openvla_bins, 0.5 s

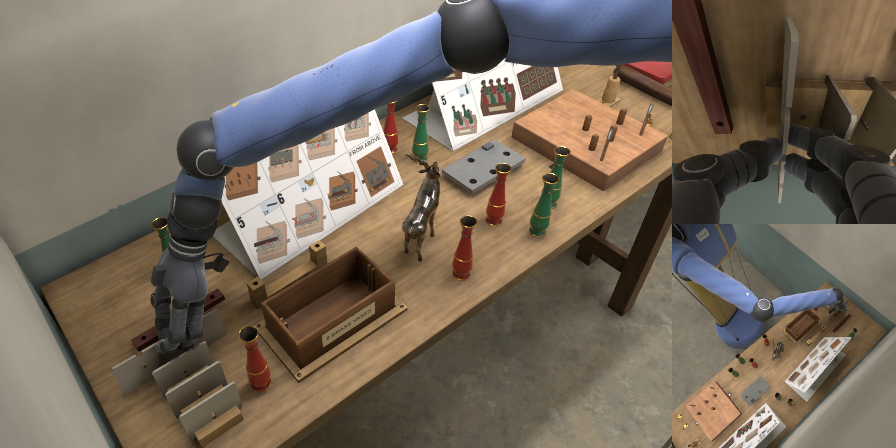R -291 197 1056, -28 86 43, 59 51 -63, 0, tips 0 -11 176, 15 10 178, -15 10 178. Base. Camera 1748, -5 -71 -70

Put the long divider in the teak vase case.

129 107 108 128 128 128 0 128 128 128 128 127 128 128 128 128 128 128 128
